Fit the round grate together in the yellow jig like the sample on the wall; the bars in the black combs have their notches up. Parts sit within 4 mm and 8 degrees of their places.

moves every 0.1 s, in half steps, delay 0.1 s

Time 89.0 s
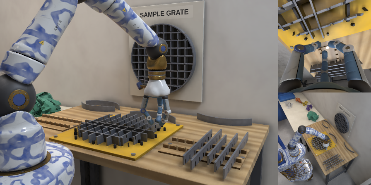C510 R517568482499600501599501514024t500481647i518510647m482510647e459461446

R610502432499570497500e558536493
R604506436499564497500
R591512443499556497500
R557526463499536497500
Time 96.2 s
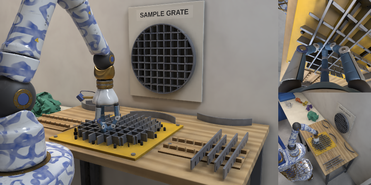C510 R468576492499600500551501586006t500486646i507505645m492505645e442454443

Rt500495500i509504501m491504501
Rt500499501i509504502m491504502
Ri510504503m490504503
R500494500i511504504m489504504
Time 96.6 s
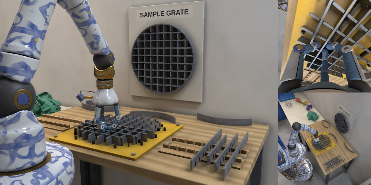C510 R468576492499600500551501586015t500480646i511508644m490507644e442454443

R502486501i512504504m487505504
R505472498500502500500i513504505m486505504
R515464493500508500500i509503503m490504503
R549466481500526500500i499500500m501500500
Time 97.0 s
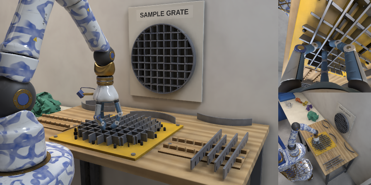C510 R469572492499600500552501585030t500481647i522512648m478512648e441453441

R584476468500544500500i495498499m505498499
R608488461500556500500i494498498m506497498
R615496456498560499500m504498499
R618500455498562499500
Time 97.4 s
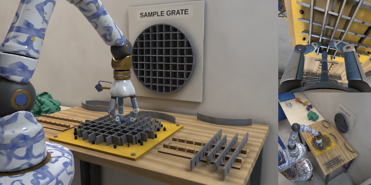C510 R487568485499600500577501564025t500481647i519510647m481511647e443453439

R618500455498562499500
R617500457499562497500
R618500455499562497500
R618500455501560498500
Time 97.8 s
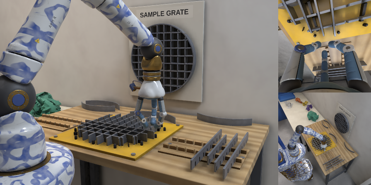C510 R513568475499600500597501523024t500481647i518510647m483510647e454457441

R618500455501560498500
R617500457499562497500
R614502458499560497500
R609506459499556497500
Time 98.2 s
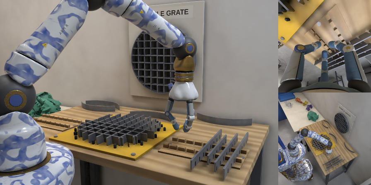C510 R538568466499600500597501478024t500481647i518510647m483510647e467466444

R594514465499550497500
R563526477499534497500
R530534491501516498500
R508524498
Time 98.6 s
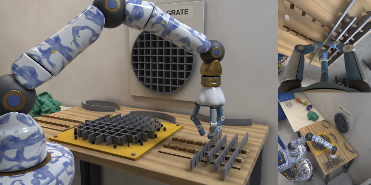C510 R555572459499600500586501449024t500481647i518510647m483510647e480478445

hold
hold
hold
hold
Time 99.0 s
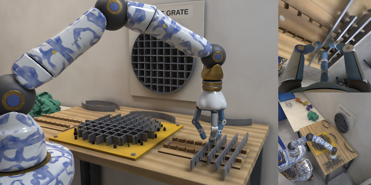C510 R555574459499600500586501448024t500481647i518510647m483510647e482479445

R499514502499500497500t500504500i498499500m503498500
R499528502t500506500i496497500m505497500
R500534500499500497500
R500528500t500506500i495497500m505497500
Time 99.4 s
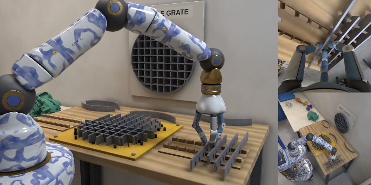C510 R555578459500600500586500448017t500485647i516509647m486508647e482480446

R500516500i495498500m505497500
Rt500500499i495498500m505497500
Rt500499499i495497499m505497499
Ri495497499m506496499
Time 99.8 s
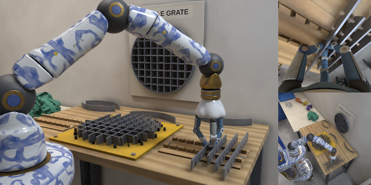C510 R555581459501600500586499448009t500487647i511507647m490506647e483481446

Ri495497500m506496499
hold
Rt500512495i488493492m513492491
Rt500523487i475485479m525485478
Rt500530480i467481466m534480465
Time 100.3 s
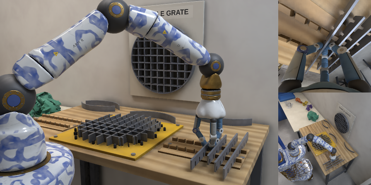C510 R555581459501600500586499448003t500486647i507504647m494504648e483481446

R500496500i469482468m533481466
R500478500t500529480i468481468m533480466
R497454501500498500500t500528481m533480467
R494432503
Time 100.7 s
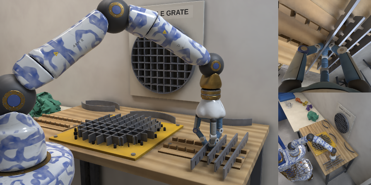C510 R555580459501600500586499448000t500489646i505503645m495503646e482481446

R488422509499492502500
R467440532499478502500
R441466557499460502500
R420486575499448502500
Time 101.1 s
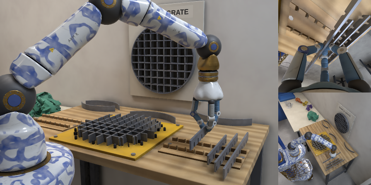C510 R552566462501600500590499455000t500489646i505503645m495503646e477474445

R409494583499440502500
R405496587499438502500
R404498589500438504500
R405498590500438504500
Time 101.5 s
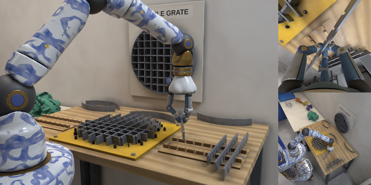C510 R533565480501600499600499496000t500489646i505503645m495503646e466467448

R405498590499436502500
R404498589499436502500
R404496589501436503500
R406498588500438504500
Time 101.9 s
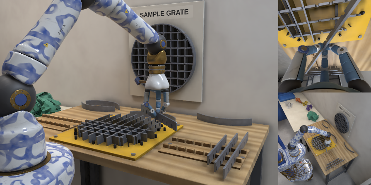C510 R513565499500600498591500542000t500489646i505503645m495503646e458464452

R406498588500438504500
R414504578499444502500
R427508567501452503500
R453518545501468503500
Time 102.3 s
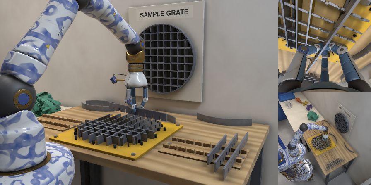C510 R493565517499600498564502577000t500489646i505503645m495503646e453465458

R478528520502486501500
R494520506
R499506502500500500500
R500498500
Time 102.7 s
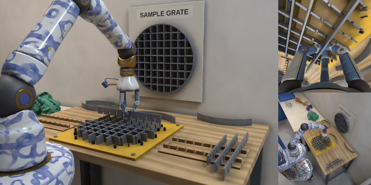C510 R487570523499600498551502586000t500489646i505503645m495503646e452467462

hold
hold
hold
R499512497503500499500
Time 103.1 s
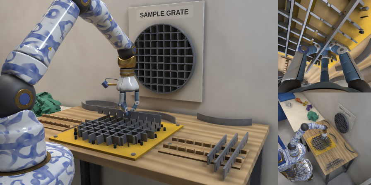C510 R487570523499600498551502586000t500489646i505503645m495503646e452468462

R499524497504500497500
R499530497
R500526500
R500514500
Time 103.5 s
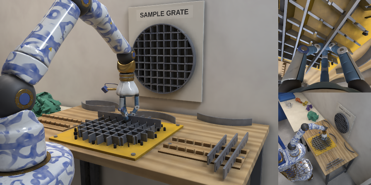C510 R487575523500600499551501586000t500489646i505503645m495503646e453468463

hold
hold
R500500500t500522487i475485478m527484477
Rt500508496i490494494m510494494
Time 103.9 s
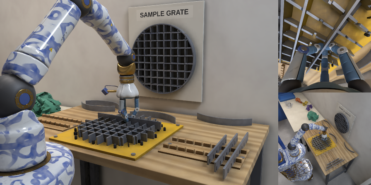C510 R487577523500600499551500586000t500489646i505503645m495503646e453469463

Rt500499500i501500500m499500500
Rt500499500i501501500m499500500
Rt500499499i501501499m499501499
Rt500499499i502501499m499501499
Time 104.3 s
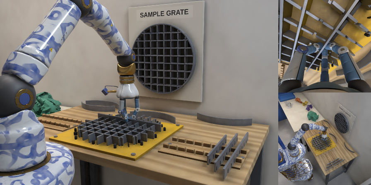C510 R487577523500600499551500586004t500486647i507505646m493505647e453469463

R498498499t500495499i506503499m494503499
Rt500491500i508504501m491504500
Rt500494501i509504502m490504501
Rt500498501i509504502m491504501
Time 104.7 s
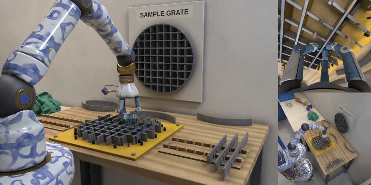C510 R486576523500600499551500586014t500480646i510507644m490507645e453469463

R502500501t500502501i510504503m490504502
R502494501t500502500i512505503m489504502
R502486501i513505504m488504504
R504472497503502499500i514505504m487504504
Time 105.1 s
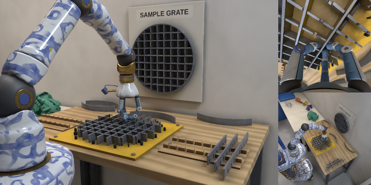C510 R487576523500600499551500586019t500480647i513509645m486509644e453469463

R511466488502506501500i509503503m492503503
R537468466500522500500i499500500m502499500
R563476443500538500500i495498499m505498499
R581486428500548500500i493497499m506498499
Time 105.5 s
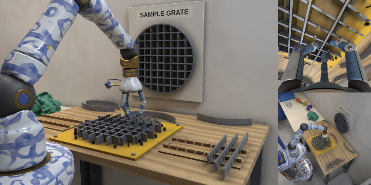C510 R492569518500600500561499580031t500481647i523512648m478512648e453466459

R587494420500552500500
R590500419500554500500
R590500419500554500500
R590500419500554500500e538508477
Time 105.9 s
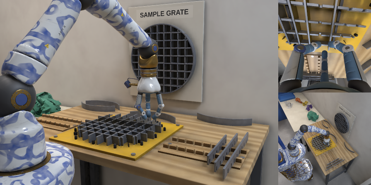C510 R510568502500600501586500551024t500481647i517510647m483510647e457465454

R590500419500554500500e539510478
R590500419498554499500e539514483
R590500419498554499500
R590500419500554500500
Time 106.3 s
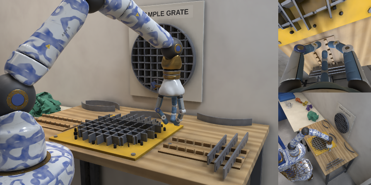C510 R530568484500600500599500513023t500481647i517509647m483510647e465467449

R590500419501554498500
R590500419501554498500
R586500422498552499500
R582506426498550499500
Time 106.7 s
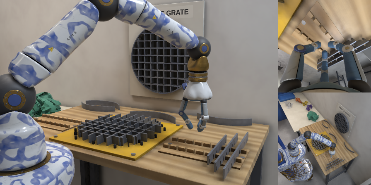C510 R549568467500600501596500473023t500481647i517509647m483510647e475473446

R571516436499542497500
R544526460501526498500
R520532481501512498500
R505522496
